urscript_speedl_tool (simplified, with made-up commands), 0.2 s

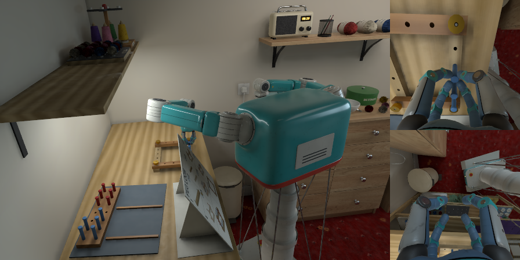R 329 645 1379, 0 100 -2, -55 -2 -83, 40, tips 0 -27 123, 27 0 123, 0 26 123, -26 0 123. L -67 711 1312, 0 100 1, 64 0 77, 16, tips 0 15 123, 15 0 122, 0 -15 123, -14 0 123. Base. Camera 792, -2 44 90, 100 5 0

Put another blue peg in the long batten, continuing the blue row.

right: speedl(in_tool([0.000, 0.000, 0.000, 0.00, 0.00, 0.00]), a=5)
right: rq_move(175)
right: set_thumb([0.000, 0.000, 0.000])
right: set_index([0.000, 0.000, 0.000])
right: set_middle([0.000, 0.000, 0.000])
right: set_ring([0.000, 0.000, 0.000])
left: speedl(in_tool([-0.002, -0.033, -0.145, 0.00, 0.00, 0.00]), a=5)
left: rq_move(202)
left: set_thumb([0.000, 0.011, 0.000])
left: set_index([0.013, 0.000, 0.000])
left: set_middle([0.000, -0.009, 0.000])
left: set_ring([-0.012, 0.000, 0.000])
set_base([0.000, 0.000, 0.00])
